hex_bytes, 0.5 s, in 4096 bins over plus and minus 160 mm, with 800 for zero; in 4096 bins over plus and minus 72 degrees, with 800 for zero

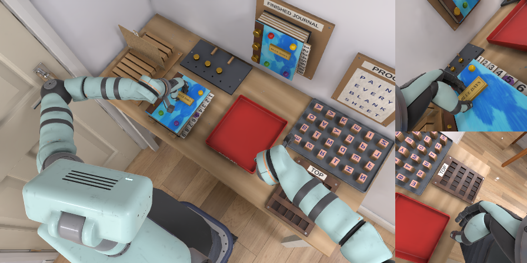R 70 861 228, -39 71 59, 39 70 -59, 19, tips 12 24 104, 20 55 105, 5 56 105. L -182 969 526, 0 100 0, -60 0 -80, 23, tips 13 -21 104, 20 -56 105, 6 -56 105. Base. Camera 1029, -12 92 36, 99 12 0

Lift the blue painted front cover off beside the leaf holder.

800800800800800800C108008008008008008008008008008008026D0800800800E818007FC7F4800800800800800800800800800
